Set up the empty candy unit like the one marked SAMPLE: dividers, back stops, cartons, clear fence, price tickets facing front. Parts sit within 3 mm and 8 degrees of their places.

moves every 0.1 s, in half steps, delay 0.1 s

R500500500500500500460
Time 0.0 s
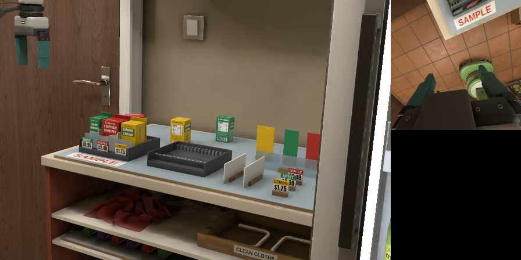C513 R389542607500600500575500434094e317501571

R507498492500500500460e502488504
R519498480500500500460e501472506
R539504461500500500460e510460515
R557516444500500500460e519482522
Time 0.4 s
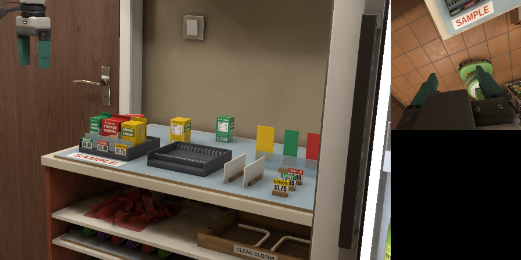C513 R393543603500600500575500434074e318496572

R568526430500500500460e533510528
R573528425500500500460e545522534
R573528425500500500460e551522538
R575528424e560512542
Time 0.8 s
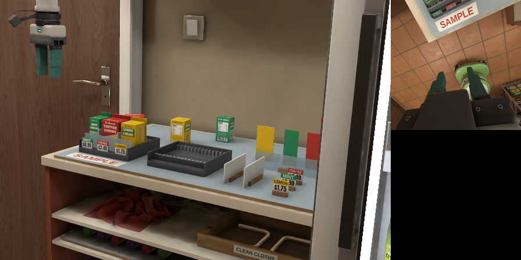C513 R408548588500600500575501434038e327499579

R576528426e573506545
R573528425e576510543
R573530425e588520540
R575528424
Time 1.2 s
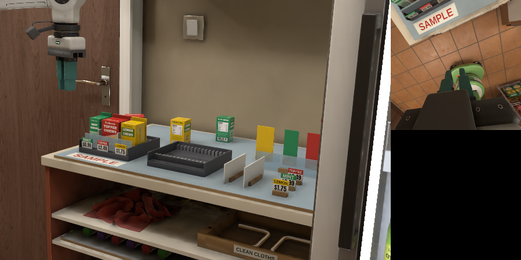C513 R424555572500600501575501434016e343501589

R575528424
R575528424
R575528424
R574530427e615530509
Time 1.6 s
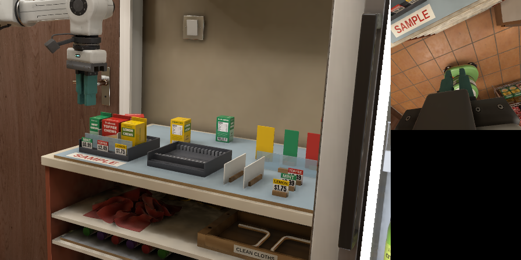C513 R440561556499600500575501434016e367509594

R574530427e616526502
R575528424e615526496
R573528425e615528485
R571528426e610528476
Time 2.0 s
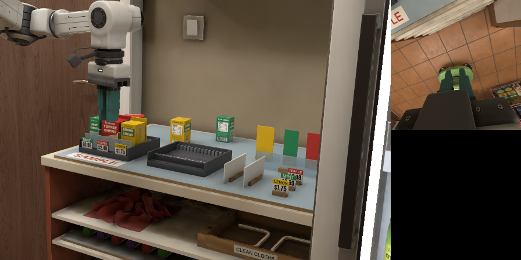C513 R455567541499600500575501434016e392514593

R566526433e598522473
R557520442
R545516454
R537514462
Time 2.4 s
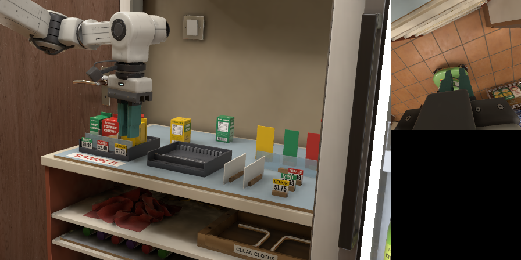C513 R467572528499600500575501434016e410518587

R526510475
hold
hold
hold
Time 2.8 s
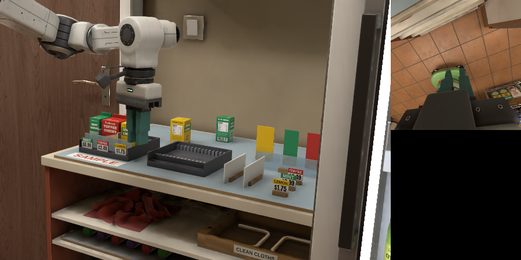C513 R470573525500600500575501434016e414520585

hold
hold
B503498501
B507494503
B512490506
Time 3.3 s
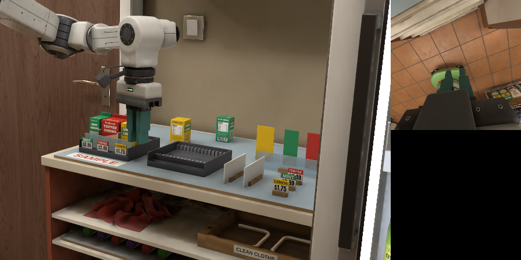C513 R472573526500600500576500434016e415520586

B517486508
B522482510
B525479511
B529476513
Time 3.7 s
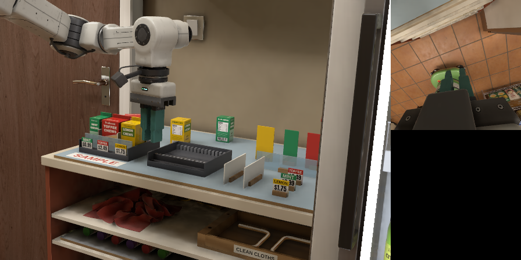C513 R481573532500600500577500437016e423520590

B532474515
B535472516
B537470516
B538469517
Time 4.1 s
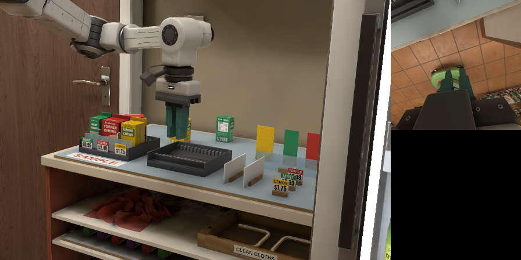C513 R495573542500600500580500440016e435520598

B538469517
B538469517
B538469517
B537470517
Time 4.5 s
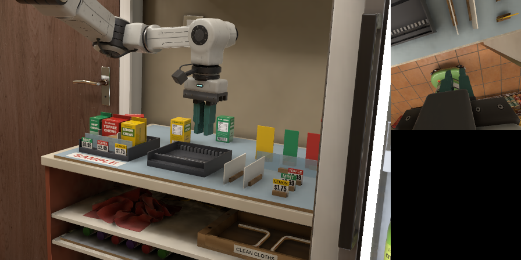C513 R511573555500600500583500445016e448520607

B535471516
B533473515
B530476513
B526479512
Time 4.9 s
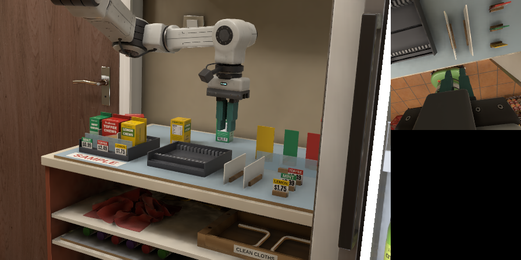C513 R524573567500600500586500448016e458520616

B521482510
B517486508
B513490506
B508493504
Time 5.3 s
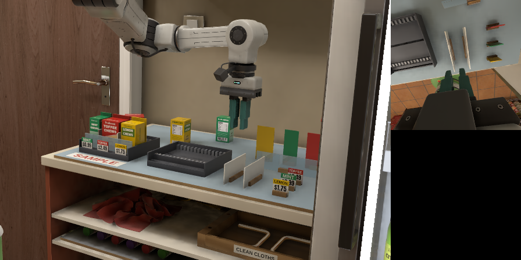C513 R531573573500600500587500451016e464520621

hold
hold
hold
hold
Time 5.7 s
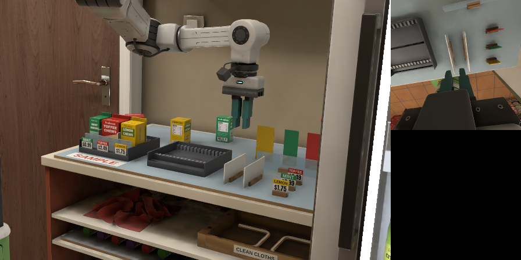C513 R532573574500600500587500451016e464520621

hold
hold
R497514504
R495532509
R493556514
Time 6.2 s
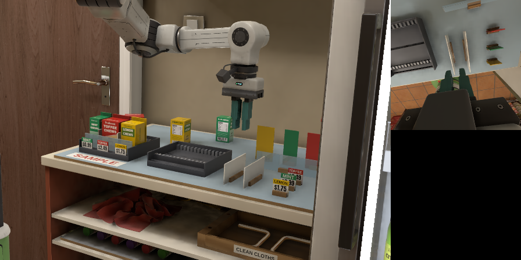C513 R531576575500600500587500451016e463521621

R494574516
R493580514e479532488
R495574509e484526490
R498560505
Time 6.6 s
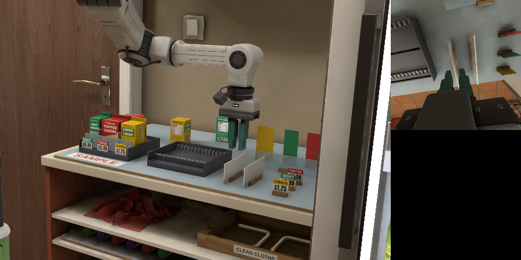C513 R530592577500600500587500451016e459528618

R499548503
R499532503
R498520501
R499508498
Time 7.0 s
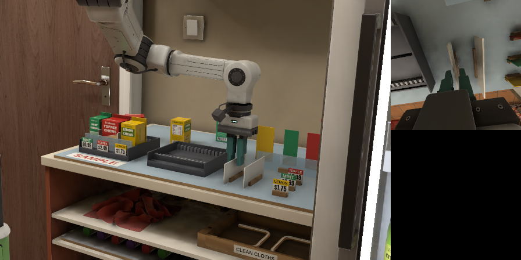C513 R530600578500600500587500451016e458531617

hold
hold
R500500500500500500483
hold
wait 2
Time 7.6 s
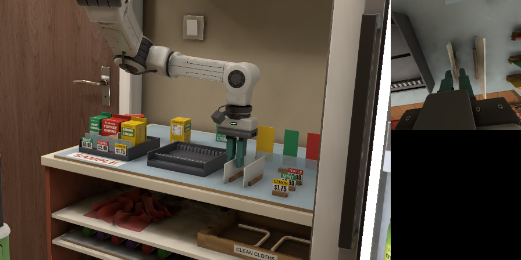C513 R530600578500600500587500451008e458531617

hold
hold
hold
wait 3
R502482499
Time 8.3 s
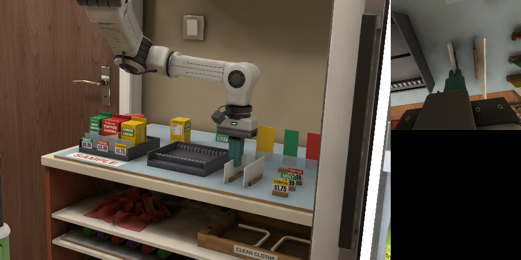C513 R530600578499600500587501451002e458531617

R500462500
R499442503e501470515
R491432509
R470440530
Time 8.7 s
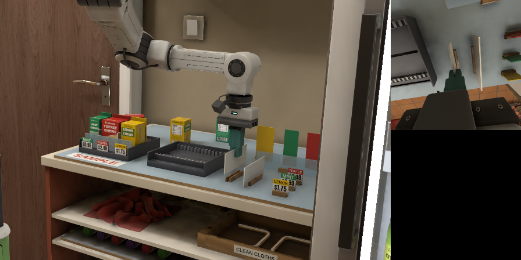C513 R529590579500600500587500451002e457526619

R448460549
R433480565500500500500e409472514
R429492569e401474507
R426500573e400476499
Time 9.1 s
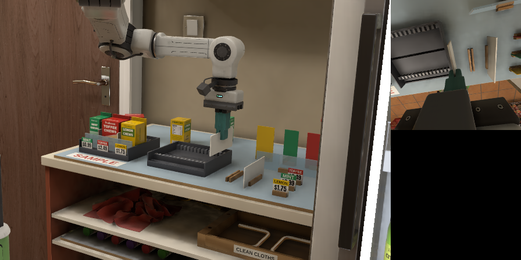C513 R517584591500600500587500451002e440521622

R426504573e404476493
R426506573e408476488
R427506570
R434508562
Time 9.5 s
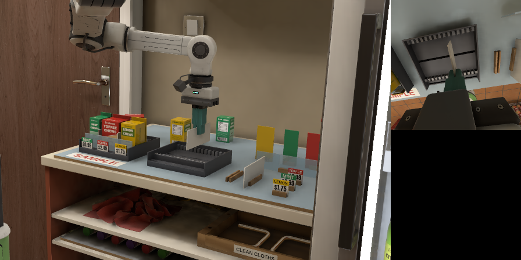C513 R501585606500600500587500451002e421516619

R444512555
R463516538
R480516518
R495510507
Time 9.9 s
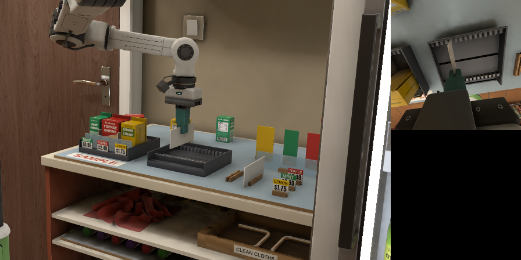C513 R493588615500600500587500451002e412515616

R499504503
hold
hold
hold
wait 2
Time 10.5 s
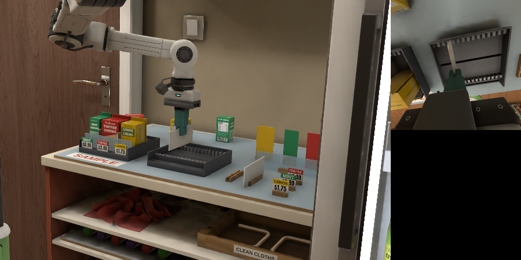C513 R493589615500600500587500451002e412516616

R499498498
R496498497
R496500497
R499504498
R500508500
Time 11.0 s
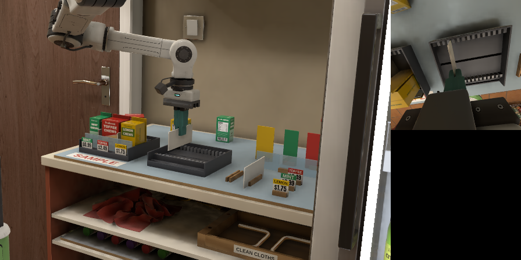C513 R492589614500600500587500451002e411516616

R500510500
R500510500
R500510500
R500512500
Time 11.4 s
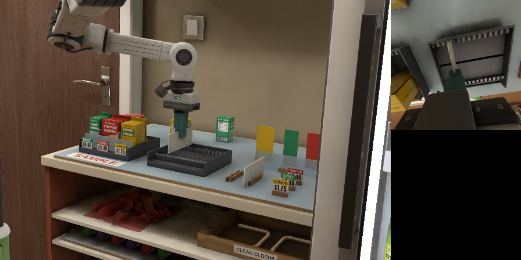C513 R492591615500600500587500451002e411517615

R499512498
R500510500
R500510500e503500501
R500512500
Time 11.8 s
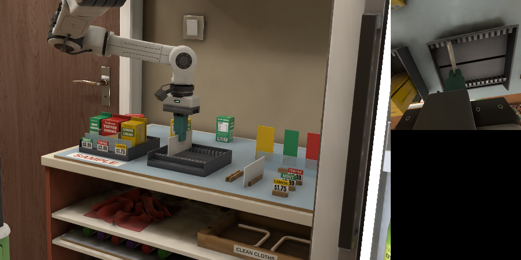C513 R492594615500600500587500451002e412518615

R500512500
R500510500
R499508498
hold
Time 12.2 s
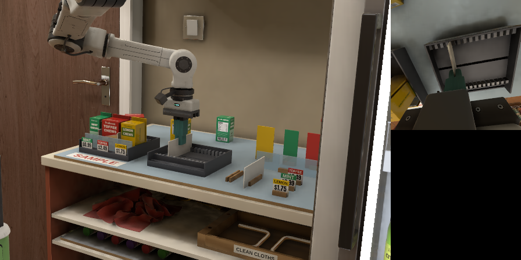C513 R492596615500600500587500451002e412519615

R500502500
hold
hold
R500502500500500500510
R500502500500500500506
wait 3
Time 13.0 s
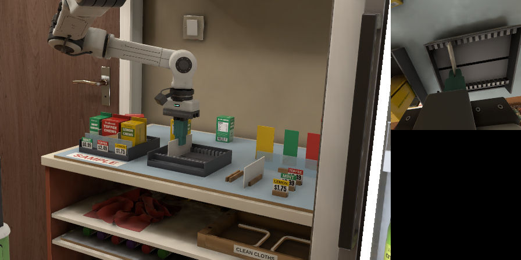C513 R492596615500600500587500451005e412519615

hold
hold
hold
hold
